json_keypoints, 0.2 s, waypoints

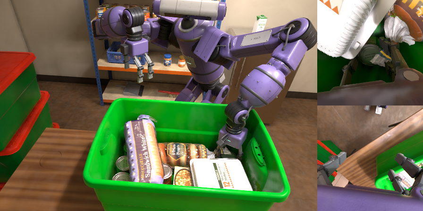R 486 43 366, 0 0 -100, 0 100 0, 128. L 326 505 98, -4 10 -99, 18 -98 -11, 64. Camera 980 761 849, -53 -59 -61, -76 65 3
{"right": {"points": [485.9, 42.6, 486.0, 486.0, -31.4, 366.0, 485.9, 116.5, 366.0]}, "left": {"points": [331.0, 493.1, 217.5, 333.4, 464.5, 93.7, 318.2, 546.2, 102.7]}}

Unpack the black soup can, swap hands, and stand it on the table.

{"right": {"points": [485.9, 43.6, 487.0, 485.9, -18.3, 367.0, 485.9, 105.6, 367.0]}, "left": {"points": [332.1, 492.3, 221.5, 333.1, 466.9, 98.5, 318.3, 539.8, 106.0]}}
